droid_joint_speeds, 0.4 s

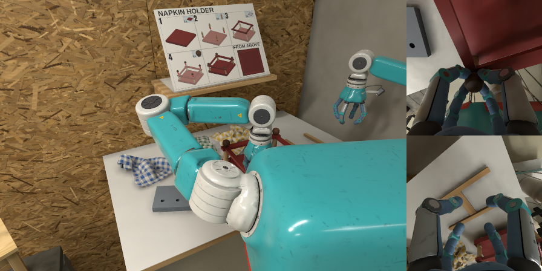R joints 90 58 -64 85 98 -102 -77, 519 -256 173, 0 0 -100, -58 82 0, 51, tips 0 -32 123, 32 0 123, 0 32 123, -32 0 123. L joints 90 52 -62 139 -76 92 61, 269 140 122, -1 0 -100, 70 -72 0, 17, tips 0 16 121, 16 0 121, 0 -15 122, -15 0 121. Torso joints 375. Base. Camera -324 307 603, 87 -2 -49, -4 -100 -4

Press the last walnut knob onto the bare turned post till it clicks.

[0.00, 0.00, 0.00, 0.00, 0.00, 0.00, 0.00, 0.60, 0.000, 0.000, 0.000, 0.000, 0.000, 0.000, 0.000, 0.000, 0.000, 0.000, 0.000, 0.000, 0.00, 0.00, 0.00, 0.00, 0.00, 0.00, 0.00, 0.82, 0.000, 0.091, 0.071, 0.116, 0.000, 0.115, 0.000, -0.119, 0.121, -0.113, 0.000, 0.115, 0.000, 0.000, 0.000, 0.000]
